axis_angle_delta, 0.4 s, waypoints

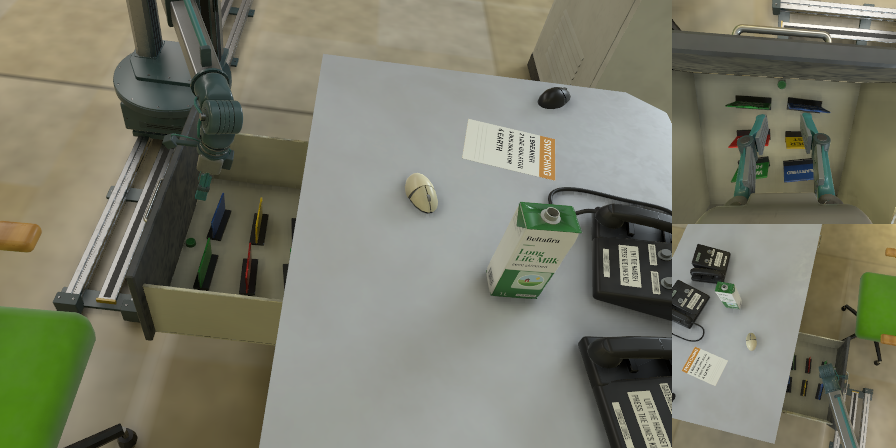R 871 343 228, -2 -26 -97, -99 -10 5, 42. Base. Camera 1789 636 1211, -65 2 -76, -8 99 10

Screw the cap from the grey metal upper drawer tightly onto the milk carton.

position: 0.1 -3.6 -17.6; rotation: -0.53 -0.43 -0.73 7.5
